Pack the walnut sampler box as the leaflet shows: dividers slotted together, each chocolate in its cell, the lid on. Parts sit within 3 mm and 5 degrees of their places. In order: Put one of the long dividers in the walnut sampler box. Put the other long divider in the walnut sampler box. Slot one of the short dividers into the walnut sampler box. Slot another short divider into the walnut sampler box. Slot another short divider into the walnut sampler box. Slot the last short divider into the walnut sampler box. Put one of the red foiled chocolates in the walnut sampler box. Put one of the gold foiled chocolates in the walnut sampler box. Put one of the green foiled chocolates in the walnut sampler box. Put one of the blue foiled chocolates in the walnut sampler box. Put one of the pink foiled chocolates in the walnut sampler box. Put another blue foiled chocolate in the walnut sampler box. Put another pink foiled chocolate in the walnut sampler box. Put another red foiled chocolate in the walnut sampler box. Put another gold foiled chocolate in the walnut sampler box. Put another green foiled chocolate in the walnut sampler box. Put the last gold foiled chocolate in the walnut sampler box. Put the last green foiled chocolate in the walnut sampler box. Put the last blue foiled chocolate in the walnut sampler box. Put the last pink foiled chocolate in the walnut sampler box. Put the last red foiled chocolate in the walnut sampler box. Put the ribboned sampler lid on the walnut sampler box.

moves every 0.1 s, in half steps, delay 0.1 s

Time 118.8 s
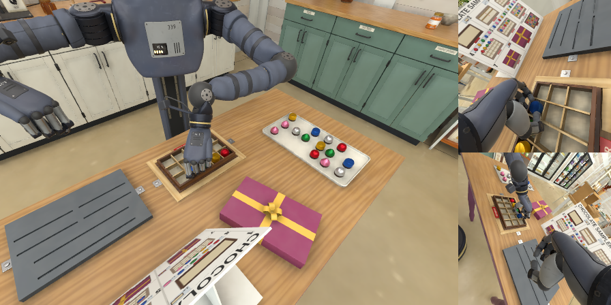C546 R408581344500600500598500481000t517535607i518558608m507543574r490540566l479539560e330559396 L481624355500600500507500600013t518474607i517435608m507456567r490459559l478459554e549574427

L500500502t500505501i500496500
Lt499503500i499495500m500500503r500500502l500500502
Lm500500505r500502503l500501504
Lm500500505r500502503
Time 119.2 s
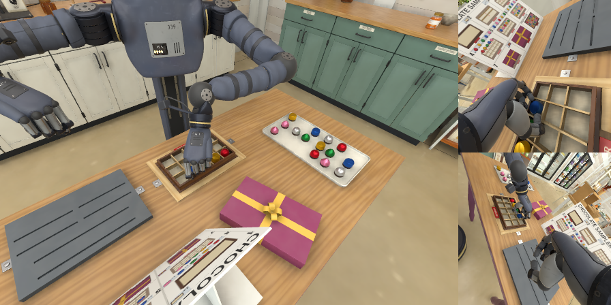C546 R408581344500600500598500481000t517535607i518558608m507543574r490540566l479539560e330559396 L481624355500600500507500600020t517478607i517430608m507457569r490459560l478459555e549574427

Lm500500504r500501503l501501503
Ll501501502
Lr500500502
Lr500500502
Lm500500501l500500501
L500498500
L500488500
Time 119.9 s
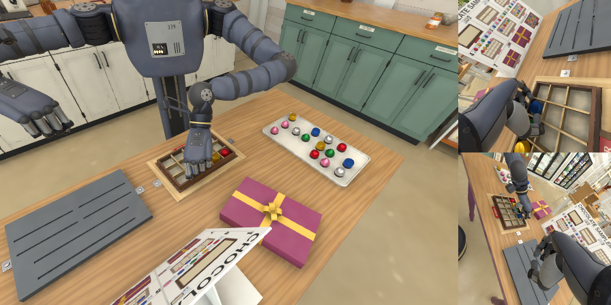C546 R408581344500600500598500481000t517535607i518558608m507543574r490540566l479539560e330559396 L481624355500600500507500600020t517478607i517429608m507457574r490460565l479461559e549574427

L500478500t500501500i500498500
L502470502
L508466508
L524458518
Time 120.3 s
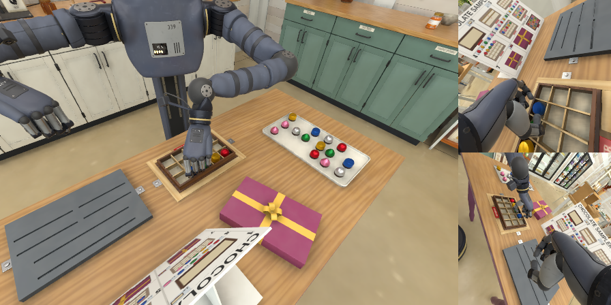C546 R408581344500600500598500481000t517535607i518558608m507543574r490540566l479539560e330559396 L481620355500600500507500600022t517479607i517428608m507457574r490460566l479461560e549573427

L542456532
L560468547e554474550
L577486559
L583498563
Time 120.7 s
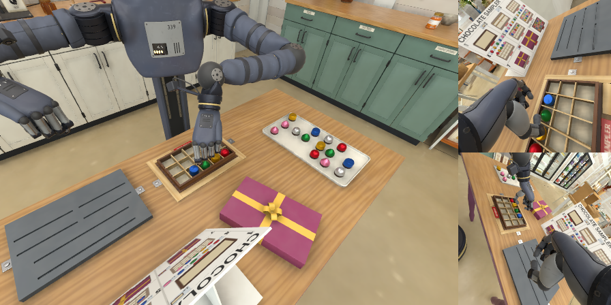C546 R408581344500600500598500481000t517535607i518558608m507543574r490540566l479539560e330559396 L489612362500600499507501600022t517479607i517427608m507457574r490460566l479461560e557568433

L583500563
L583500565502500500500
L585500565
L585500563
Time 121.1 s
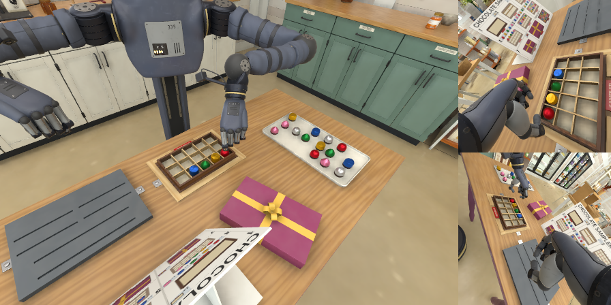C546 R408581344500600500598500481000t517535607i518558608m507543574r490540566l479539560e330559396 L507612375500600500507500600022t517479607i517427608m507457574r490460566l479461560e570567453

L583500563e535482608
L583500565e525476608
L583500565
L583500563
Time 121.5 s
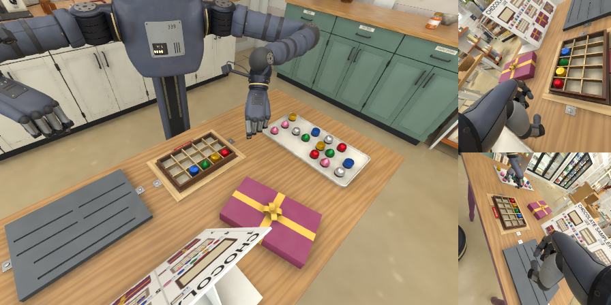C546 R408581344500600500598500481000t517535607i518558608m507543574r490540566l479539560e330559396 L525611389500600500507500600022t517479607i517427608m507457574r490460566l479461560e578563476

L583502563
L577516559
L566532551
L548536536
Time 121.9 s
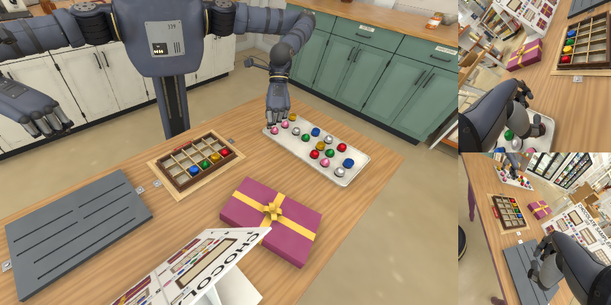C546 R408581344500600500598500481000t517535607i518558608m507543574r490540566l479539560e330559396 L542613402500600500507500600022t517479607i517427608m507457574r490460566l479461560e579559499

L528532520
L512520508
hold
hold
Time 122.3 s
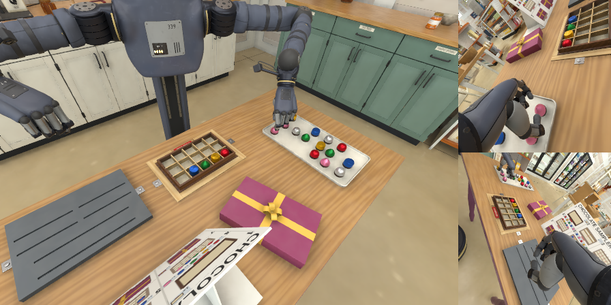C546 R408581344500600500598500481000t517535607i518558608m507543574r490540566l479539560e330559396 L549619408500600500507500600022t517479607i517427608m507457574r490460566l479461560e577558507

hold
hold
L500514498
L502530496500500498500t500495500i500505500
L502536498t501495500
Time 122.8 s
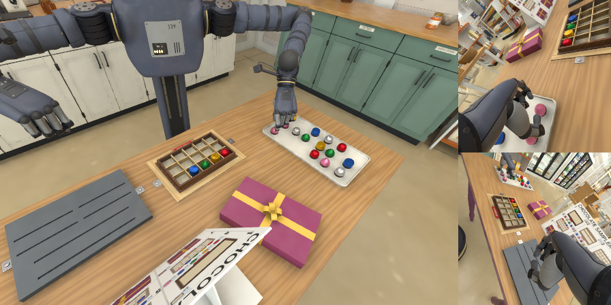C546 R408581344500600500598500481000t517535607i518558608m507543574r490540566l479539560e330559396 L549620408500600500507500600022t517479607i517427608m507457574r490460566l479461560e577558506

L502530498i501506500
L500518500i501506500
Lt500499500i501506500
Lt499502499i500501499
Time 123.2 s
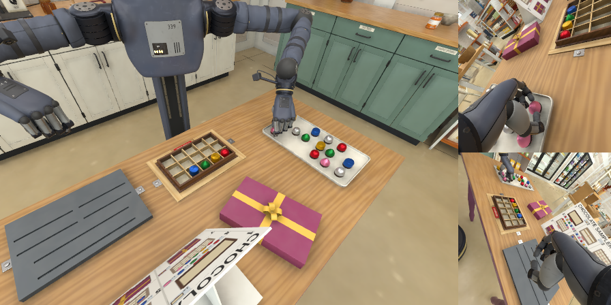C546 R408581344500600500598500481000t517535607i518558608m507543574r490540566l479539560e330559396 L549626407501600500507500600014t517474607i517434608m507457574r490460566l479461560e578560505

Lt499499498i500502498m500500498r500499499l500500498
Lt500498498m500500497r500500497
Lt501496499i501503499m500500497l501500497
Lm500500497r500500497
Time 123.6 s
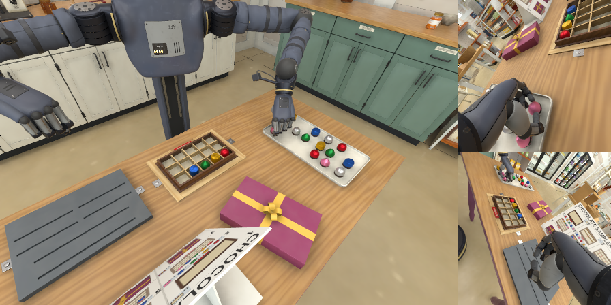C546 R408581344500600500598500481000t517535607i518558608m507543574r490540566l479539560e330559396 L549627407501600500507500600014t517475606i518435607m507457573r490460564l478461558e578560505

Lt500498499m500500497r500500497l501499498
L500498500i500504499m500500497l500500498
L500484500
L500466498t500499499m500499498r500499498l500499498
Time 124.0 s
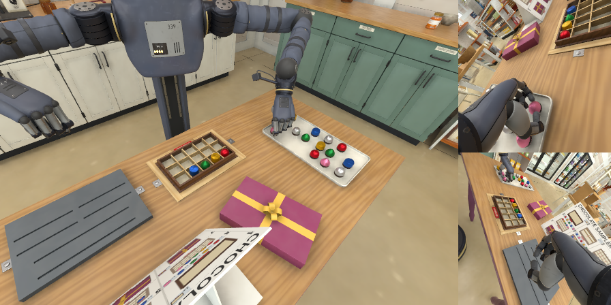C546 R408581344500600500598500481000t517535607i518558608m507543574r490540566l479539560e330559396 L549626407501600500507500600013t517474606i518434608m507457569r490460561l479460555e578560505

L494450494
L482444486
L462442470i501503499r499499500
L440446455l500500501
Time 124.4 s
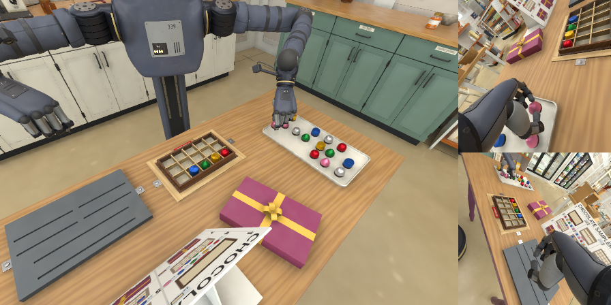C546 R408581344500600500598500481000t517535607i518558608m507543574r490540566l479539560e330559396 L547617406501600500507500600014t518474606i517435608m507456567r490459559l479459554e578559504

L423466441m500501501r500499501e509508404
L415486435i500503499e501512386
L411498431e493518380
L409500431e483520378
